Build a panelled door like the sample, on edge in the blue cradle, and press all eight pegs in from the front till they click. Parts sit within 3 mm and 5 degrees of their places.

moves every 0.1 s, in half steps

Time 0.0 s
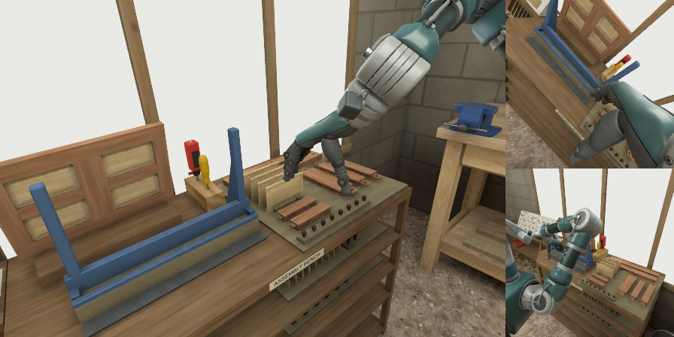C525 R526567369500600500421500561096t515488623i521606624m504606625r487607622l472604602e607492404

R501500496
hold
Ri501500500r500489501l500498501
Ri502500500m501500500r500458494l502476507
Ri502500500m502500500r502437467l506446496
Rm502500500r503449447l507439468
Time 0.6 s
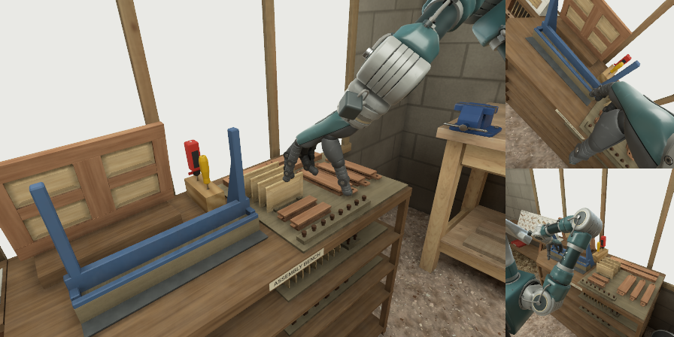C525 R526567369500600500421500561096t515488623i523605624m505606625r488550603l476563606e607492404

Rr502477457l505461455
Rl501489465
Rr500500496l500500486
Rr500500498
R499496497r500500498l501500498
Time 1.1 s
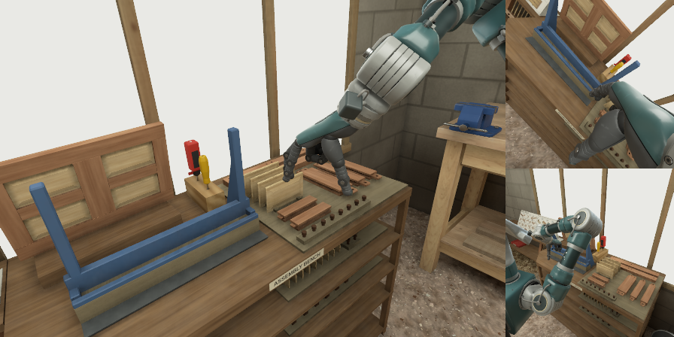C525 R526567369500600500421500561096t515488623i523606624m506606625r490540570l478538563e607492404

R499486497r500500498e499488502
R501472498r500500498l501500498e499472502
R501458496r500500498l500500498e500460500
R501450496e502458501
R500446496l500501499e502458501
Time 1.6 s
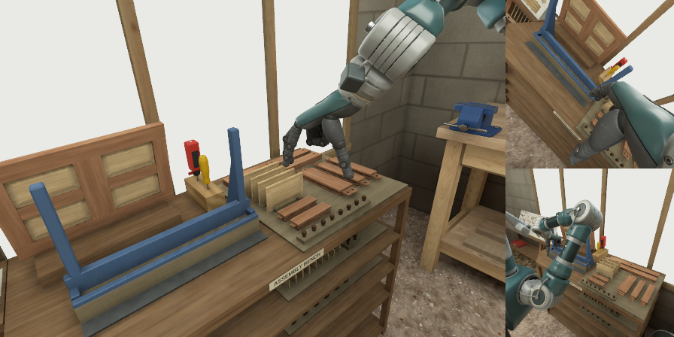C525 R526557369500600500421500561096t515488623i523606624m506606625r490539567l479538560e608485404

R499452497r500501499e502458501
R501458498e499460502
R501458496e499460502
R501458496e499460502
R500458496e500458500
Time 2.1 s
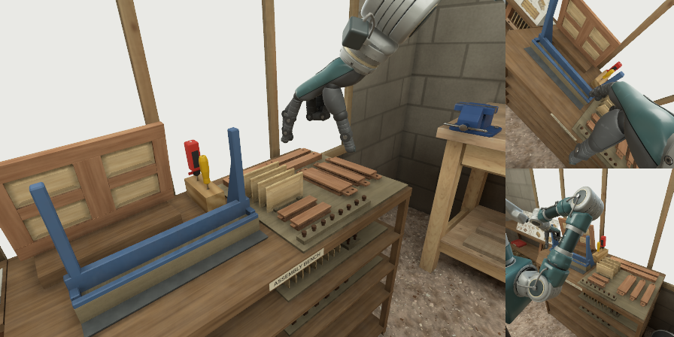C525 R526546369500600500421500561096t515488623i523606624m506606625r490540566l479539560e608474404

R500458496e497458501
R501458496e497458501
R501456496e499458502
R501458498e500458500
R499458497e500458500
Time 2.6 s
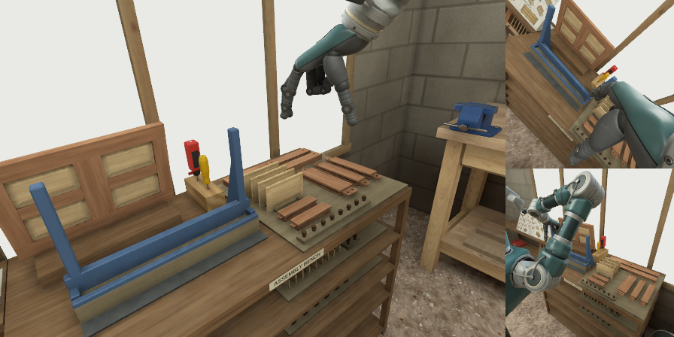C525 R526535369500600500421500561096t515488623i523606624m506606625r490540566l479539560e608462404

R500464496e496460500
R501476496e493468502
R501492496
hold
hold
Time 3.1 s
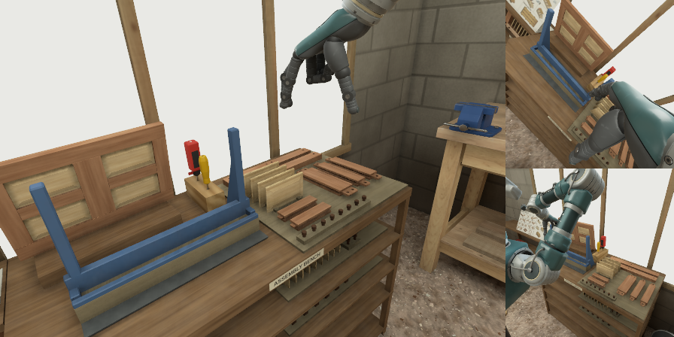C525 R526531369500600500421500561096t515488623i523606624m506606625r490540566l479539560e607456404

hold
hold
B501499500
B506496503
B516489508
B527481514
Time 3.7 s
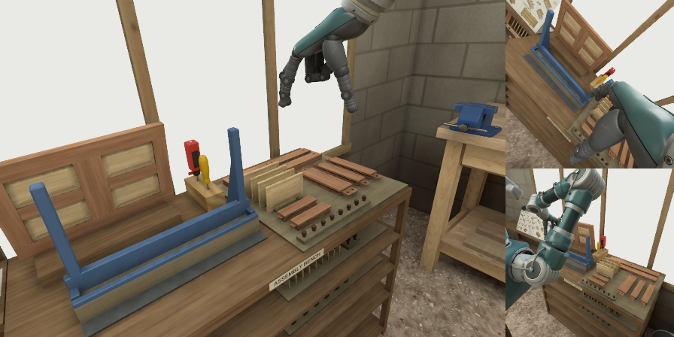C525 R525530370499600500420499560096t515488623i523606624m506606625r490540566l479539560e605456407

B537474519
B544470522
B548467524
B549467525
B548468525
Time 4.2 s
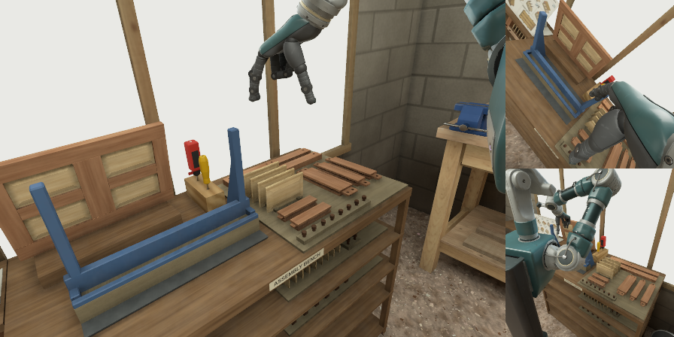C525 R511531390500600500415500553096t515488623i523606624m506606625r490540566l479539560e589456432

B544470523
B537474519
B528480515
B519487510
hold
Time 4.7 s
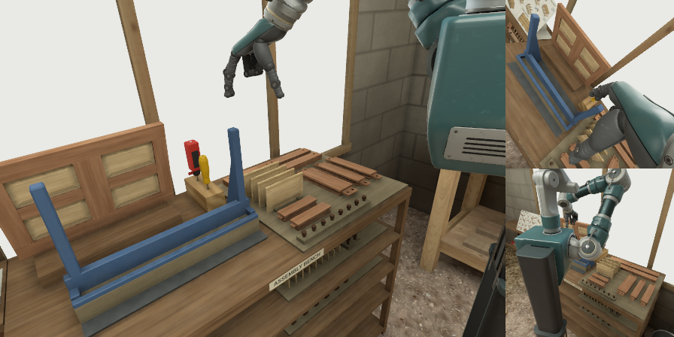C525 R499531403500600500412500548096t515488623i523606624m506606625r490540566l479539560e574455450

hold
hold
hold
hold
hold
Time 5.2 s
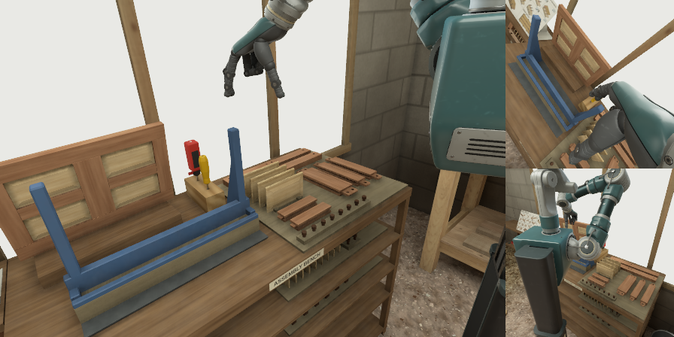C525 R499531403500600500412500548096t515488623i523606624m506606625r490540566l479539560e574456450

hold
hold
hold
hold
hold
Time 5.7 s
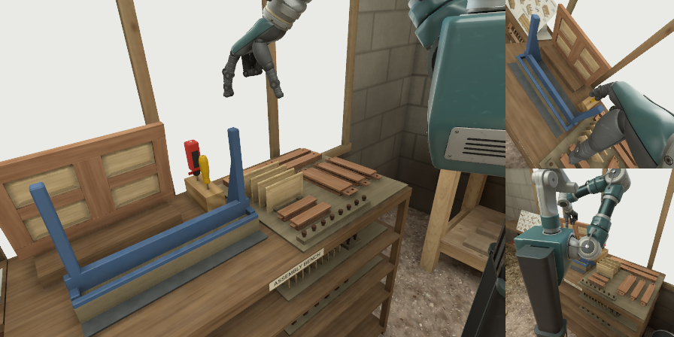C525 R499531403500600500412500548096t515488623i523606624m506606625r490540566l479539560e574456450

hold
R500500500498500499500
R498500506496498500500e497518525
R494500515494498500500e497534544
R490500526491498501500e497548559
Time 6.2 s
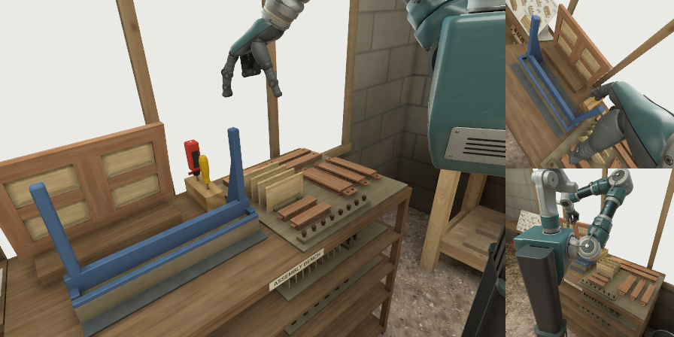C525 R498531406500600496412502547096t515488623i523606624m506606625r490540566l479539560e574459455

R488502538489498502500e502562569
R487506551487500501500e509576580
R489512569485502501500e516590583
R491520586487506501500e528602585
R499530604489512500500e540610581
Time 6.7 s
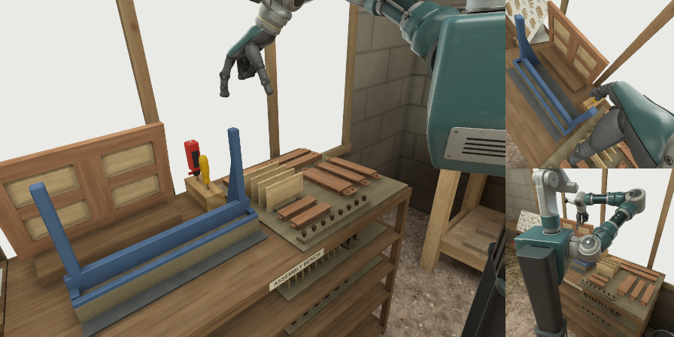C525 R495534424498599484413506548096t515488623i523606624m506606625r490540566l479539560e577480475

R508540621490516498500e552612573
R519550633493520497500e566610563
R533562640498522495500e575604550
R549568642501524492500e584596538
R564568637504524491500e589582525
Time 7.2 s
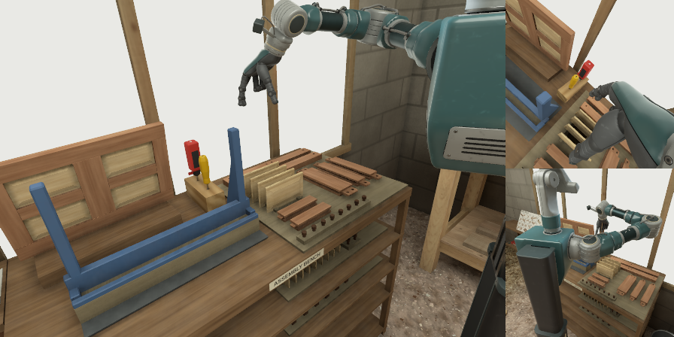C525 R502548457499598480423512562096t515488623i523606624m506606625r490540566l479539560e595508490

R574566628507524488500e588570516
R578560612507522486500e583554507
R576552594507520486500e572536501
R567542576507518488500e560528499
R554528554506514489500e546518498
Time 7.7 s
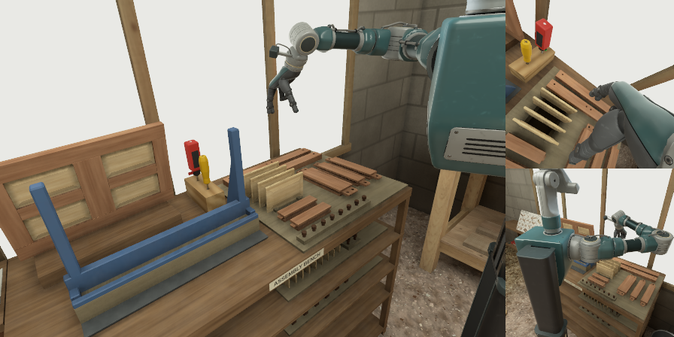C525 R523564488508598485439517578096t515488623i523606624m506606625r490540566l479539560e615520492

R539518534505508491500e530510499
R519508513e516504497
R506500502e506502500
hold
hold
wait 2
